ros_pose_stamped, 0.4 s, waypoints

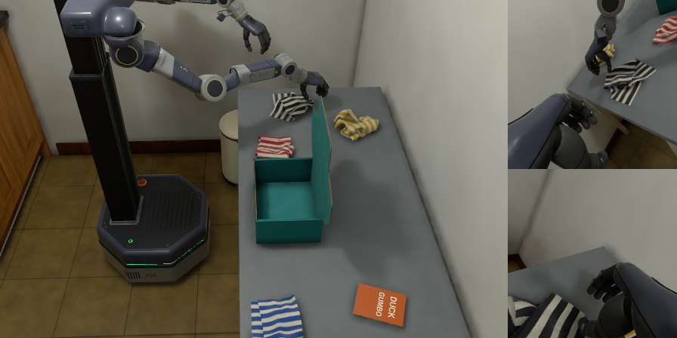R 706 51 856, 14 8 -99, 87 46 16, 37, tips 15 21 124, 21 73 125, 4 73 125, -13 74 121, -28 76 110. L 489 252 940, 12 -7 -99, -86 49 -14, 43, tips 15 -18 124, 21 -75 125, 4 -76 126, -13 -76 122, -28 -78 109. Base. Camera 448 -1612 2044, 1 72 -69, 100 -2 0
right_pose: {position: {x: 0.7056, y: 0.0514, z: 0.8559}, orientation: {x: 0.516, y: 0.853, z: 0.069, w: 0.040}}
right_gripper: {position: 0.0373}
right_thumb: {thumb_x: 0.0149, thumb_y: 0.0209, thumb_z: 0.1245}
right_index: {index_x: 0.0210, index_y: 0.0732, index_z: 0.1254}
right_middle: {middle_x: 0.0042, middle_y: 0.0732, middle_z: 0.1254}
right_ring: {ring_x: -0.0127, ring_y: 0.0739, ring_z: 0.1214}
right_little: {little_x: -0.0277, little_y: 0.0761, little_z: 0.1096}
left_pose: {position: {x: 0.4888, y: 0.2524, z: 0.9404}, orientation: {x: -0.502, y: 0.862, z: -0.060, w: 0.034}}
left_gripper: {position: 0.0426}
left_thumb: {thumb_x: 0.0151, thumb_y: -0.0178, thumb_z: 0.1244}
left_index: {index_x: 0.0207, index_y: -0.0753, index_z: 0.1255}
left_middle: {middle_x: 0.0040, middle_y: -0.0756, middle_z: 0.1255}
left_ring: {ring_x: -0.0125, ring_y: -0.0759, ring_z: 0.1215}
left_little: {little_x: -0.0279, little_y: -0.0778, little_z: 0.1093}
base: {forward: 0.0000, left: 0.0000, turn_left: 0.000}

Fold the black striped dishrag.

right_pose: {position: {x: 0.6887, y: 0.0413, z: 0.8806}, orientation: {x: 0.592, y: 0.804, z: 0.047, w: 0.033}}
right_gripper: {position: 0.0427}
right_thumb: {thumb_x: 0.0149, thumb_y: 0.0175, thumb_z: 0.1245}
right_index: {index_x: 0.0210, index_y: 0.0755, index_z: 0.1254}
right_middle: {middle_x: 0.0042, middle_y: 0.0755, middle_z: 0.1254}
right_ring: {ring_x: -0.0126, ring_y: 0.0753, ring_z: 0.1214}
right_little: {little_x: -0.0277, little_y: 0.0784, little_z: 0.1096}
left_pose: {position: {x: 0.4886, y: 0.2523, z: 0.9405}, orientation: {x: -0.502, y: 0.862, z: -0.060, w: 0.034}}
left_gripper: {position: 0.0424}
left_thumb: {thumb_x: 0.0149, thumb_y: -0.0181, thumb_z: 0.1244}
left_middle: {middle_x: 0.0040, middle_y: -0.0752, middle_z: 0.1255}
left_ring: {ring_x: -0.0125, ring_y: -0.0760, ring_z: 0.1215}
left_little: {little_x: -0.0278, little_y: -0.0780, little_z: 0.1093}
base: {forward: 0.0000, left: -0.0001, turn_left: 0.000}
